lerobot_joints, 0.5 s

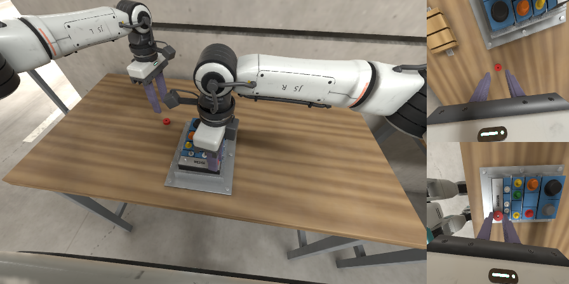R joints 88 9 -88 97 -92 92 10, 395 26 87, 0 0 -100, 97 -23 0, 26. L joints 95 26 -101 55 -81 85 -75, 608 236 90, 0 -1 -100, -97 23 0, 43. Torso joints 373. Base. Head 5 52. Camera 145 7 485, 62 6 -78, 10 -100 0
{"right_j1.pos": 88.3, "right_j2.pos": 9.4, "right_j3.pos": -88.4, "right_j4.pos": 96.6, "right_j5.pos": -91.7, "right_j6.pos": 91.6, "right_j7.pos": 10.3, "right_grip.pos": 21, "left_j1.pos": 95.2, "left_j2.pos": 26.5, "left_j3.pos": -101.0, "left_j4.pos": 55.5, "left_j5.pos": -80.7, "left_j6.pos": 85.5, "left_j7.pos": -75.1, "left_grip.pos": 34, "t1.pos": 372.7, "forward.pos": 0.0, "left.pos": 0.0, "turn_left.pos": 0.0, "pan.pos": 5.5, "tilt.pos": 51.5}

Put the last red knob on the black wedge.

{"right_j1.pos": 87.8, "right_j2.pos": 8.8, "right_j3.pos": -87.8, "right_j4.pos": 96.6, "right_j5.pos": -92.1, "right_j6.pos": 92.3, "right_j7.pos": 67.7, "right_grip.pos": 15, "left_j1.pos": 95.2, "left_j2.pos": 26.5, "left_j3.pos": -101.0, "left_j4.pos": 55.5, "left_j5.pos": -80.7, "left_j6.pos": 85.5, "left_j7.pos": -75.1, "left_grip.pos": 34, "t1.pos": 372.7, "forward.pos": 0.1, "left.pos": 0.2, "turn_left.pos": 0.0, "pan.pos": 5.4, "tilt.pos": 51.5}
